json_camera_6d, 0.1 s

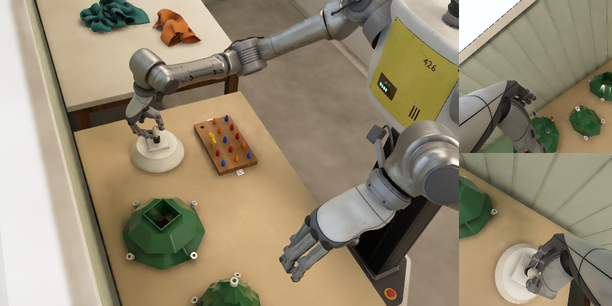R -230 -69 1319, 40 51 76, -88 45 16, 21, tips 15 30 134, 25 67 135, 7 67 135, -11 46 60. L 149 154 701, -5 66 75, 91 -28 31, 104, tips 9 10 133, 25 -112 135, 6 -113 135, -11 -113 131. Base. Camera 1059, 6 -66 -75
{"right": {"position": [-0.230, -0.069, 1.319], "rotation": [0.261, 0.732, -0.629, -0.877, 0.452, 0.162], "gripper": 0.021, "thumb": [0.015, 0.030, 0.134], "index": [0.025, 0.067, 0.135], "middle": [0.007, 0.067, 0.135], "ring": [-0.011, 0.046, 0.060]}, "left": {"position": [0.149, 0.154, 0.701], "rotation": [-0.412, -0.697, 0.587, 0.910, -0.276, 0.311], "gripper": 0.104, "thumb": [0.009, 0.010, 0.133], "index": [0.025, -0.112, 0.135], "middle": [0.006, -0.113, 0.135], "ring": [-0.011, -0.113, 0.131]}, "base": [0.000, 0.000, 0.000]}

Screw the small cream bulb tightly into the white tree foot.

{"right": {"position": [-0.229, -0.068, 1.319], "rotation": [0.624, 0.608, -0.491, -0.715, 0.698, -0.043], "gripper": 0.026, "thumb": [0.015, 0.027, 0.134], "index": [0.025, 0.071, 0.135], "middle": [0.007, 0.071, 0.135], "ring": [-0.011, 0.046, 0.061]}, "left": {"position": [0.148, 0.154, 0.701], "rotation": [-0.412, -0.697, 0.587, 0.910, -0.276, 0.311], "gripper": 0.104, "thumb": [0.009, 0.010, 0.133], "index": [0.025, -0.112, 0.135], "middle": [0.007, -0.113, 0.135], "ring": [-0.011, -0.113, 0.131]}, "base": [0.000, 0.000, 0.000]}
